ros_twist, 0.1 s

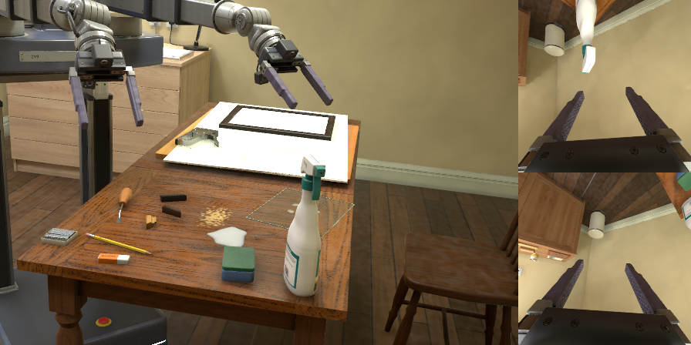R 824 -170 1095, 77 -14 -62, 17 99 0, 80. L 893 205 1118, 85 1 -52, -1 100 0, 80. Camera 1750 -546 1361, -76 57 -33, 58 81 8

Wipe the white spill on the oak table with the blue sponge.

right_twist: {linear: {x: 0.000, y: 0.000, z: 0.000}, angular: {x: 0.00, y: 0.00, z: 0.00}}
right_gripper: {position: 0.080}
left_twist: {linear: {x: -0.039, y: -0.128, z: -0.058}, angular: {x: 0.00, y: 0.28, z: -0.64}}
left_gripper: {position: 0.080}
